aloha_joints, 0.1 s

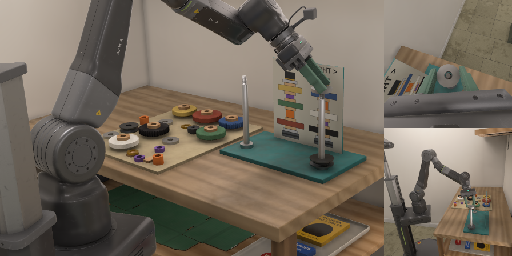R joints 27 35 85 -47 49 -90, 509 -414 221, 3 -64 -77, -100 -4 0, 46. Torso joints 471. Base. Camera -926 -705 617, 87 38 -32, 38 -92 -6
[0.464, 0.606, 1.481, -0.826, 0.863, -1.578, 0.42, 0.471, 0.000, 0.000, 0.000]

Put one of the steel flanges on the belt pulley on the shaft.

[0.464, 0.614, 1.489, -0.837, 0.851, -1.562, 0.34, 0.471, 0.000, 0.000, 0.000]
